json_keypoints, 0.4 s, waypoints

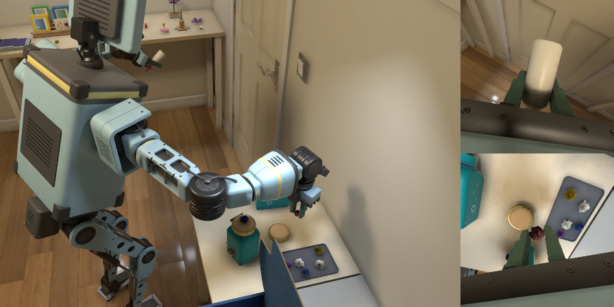R 344 -676 151, -1 -1 -100, 1 -100 1, 24. L 568 339 189, 79 -15 -59, -19 -98 -1, 35. Base. Camera -420 -1134 1139, 54 53 -65, 71 -70 1
{"right": {"points": [344.5, -674.9, 271.1, 343.7, -653.9, 150.9, 344.1, -697.6, 151.2]}, "left": {"points": [472.8, 356.6, 260.8, 562.3, 311.9, 189.1, 572.9, 365.9, 189.7]}, "base": [0.0, 0.0, 0.000]}

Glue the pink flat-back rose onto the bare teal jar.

{"right": {"points": [359.8, -588.0, 287.4, 356.7, -567.0, 167.5, 360.7, -608.1, 167.3]}, "left": {"points": [472.3, 356.5, 261.3, 562.1, 312.7, 189.6, 572.3, 364.8, 190.2]}, "base": [0.0, 0.1, 0.000]}
